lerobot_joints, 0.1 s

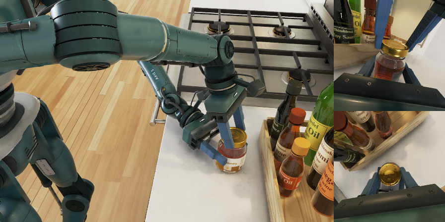R joints 103 -2 -127 63 -81 62 89, 596 -18 102, 32 -15 -94, -41 -91 0, 58. L joints 49 25 -83 78 -73 -20 -49, 597 -19 47, 75 -65 -10, -65 -76 0, 67. Torso joints 492. Camera 506 -569 595, -10 78 -62, 99 13 1
{"right_j1.pos": 103.2, "right_j2.pos": -2.4, "right_j3.pos": -127.2, "right_j4.pos": 63.3, "right_j5.pos": -81.3, "right_j6.pos": 62.2, "right_j7.pos": 88.7, "right_grip.pos": 53, "left_j1.pos": 49.2, "left_j2.pos": 24.9, "left_j3.pos": -83.5, "left_j4.pos": 77.7, "left_j5.pos": -72.6, "left_j6.pos": -19.5, "left_j7.pos": -48.6, "left_grip.pos": 61, "t1.pos": 492.3}

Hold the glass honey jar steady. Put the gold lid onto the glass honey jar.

{"right_j1.pos": 100.8, "right_j2.pos": -5.1, "right_j3.pos": -125.3, "right_j4.pos": 57.0, "right_j5.pos": -80.9, "right_j6.pos": 68.8, "right_j7.pos": 99.3, "right_grip.pos": 44, "left_j1.pos": 49.1, "left_j2.pos": 24.9, "left_j3.pos": -83.5, "left_j4.pos": 77.8, "left_j5.pos": -72.5, "left_j6.pos": -19.6, "left_j7.pos": -48.8, "left_grip.pos": 52, "t1.pos": 492.6}
